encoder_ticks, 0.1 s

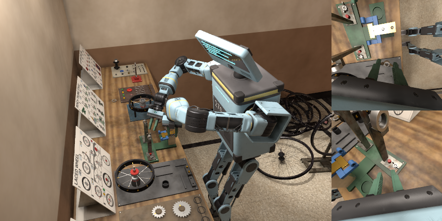R joints 81 69 -103 112 -104 24 -6, 442 -258 63, 43 52 -74, 77 -64 0, 24. L joints 112 2 -110 97 -78 69 -22, 360 -54 158, 0 0 -100, -93 38 0, 33. Torso joints 516. Base. Camera 678 1087 1166, -19 -79 -58, -97 25 -1
2965,2831,881,3323,870,2322,1980,24,3323,2070,791,3153,1165,2833,1798,33,516,0,0,2048

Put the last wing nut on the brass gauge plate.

2966,2831,881,3323,870,2322,1980,24,3316,2016,817,3092,1175,2855,1730,1,516,0,0,2048
